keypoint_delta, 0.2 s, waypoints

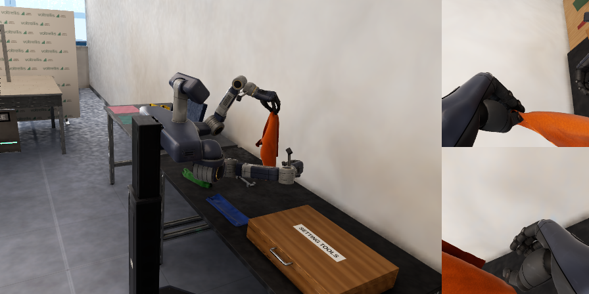R 390 667 1624, -26 23 94, 96 0 27, 32, tips 15 23 124, 21 71 125, 4 70 125, -13 71 122, -28 73 109. L 314 447 1751, 59 80 9, -68 43 59, 0, tips 13 -40 125, 21 -49 125, 3 -49 126, -13 -47 122, -28 -49 110. Base. Camera 1799, 3 35 94, 100 -8 0

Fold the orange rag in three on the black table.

R498502498495499500504499502t500499500m500500500r500500500l500500500 L495500506502499488500499485t504479491i498511496m501507496r500500500l500500500 B500500500
